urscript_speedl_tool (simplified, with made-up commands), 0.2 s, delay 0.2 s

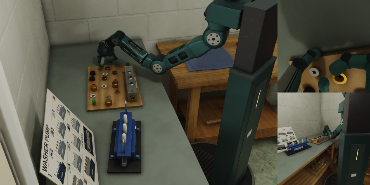R -223 917 1592, -22 97 12, 75 25 -61, 21, tips 0 -17 159, 17 10 113, -17 10 112. Base. Camera 934, -1 57 82, 100 2 0

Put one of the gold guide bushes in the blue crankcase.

speedl(in_tool([-0.039, 0.063, -0.012, -0.03, 0.00, -0.11]), a=5)
rq_move(222)
set_thumb([0.000, 0.017, -0.014])
set_index([0.000, 0.000, 0.000])
set_middle([0.000, 0.000, 0.000])
set_base([0.000, 0.000, 0.00])
